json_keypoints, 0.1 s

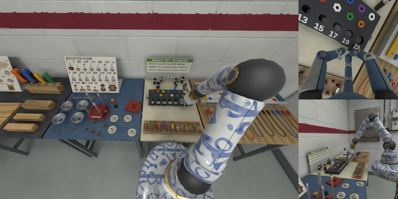R 525 -106 87, 41 -1 -91, 0 -100 1, 7, tips 0 -17 147, 8 6 146, -6 4 145. Base. Camera 16 154 728, 63 2 -78, 3 -100 0
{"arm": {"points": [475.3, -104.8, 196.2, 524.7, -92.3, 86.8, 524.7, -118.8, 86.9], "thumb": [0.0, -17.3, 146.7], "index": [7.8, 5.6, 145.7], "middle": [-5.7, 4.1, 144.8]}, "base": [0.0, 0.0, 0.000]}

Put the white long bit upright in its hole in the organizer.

{"arm": {"points": [491.3, -110.5, 191.8, 559.2, -104.9, 92.5, 558.6, -124.9, 92.9], "thumb": [0.0, -6.3, 141.7], "index": [4.8, -2.4, 142.7], "middle": [-4.7, -3.8, 142.7]}, "base": [-0.2, -0.1, 0.000]}
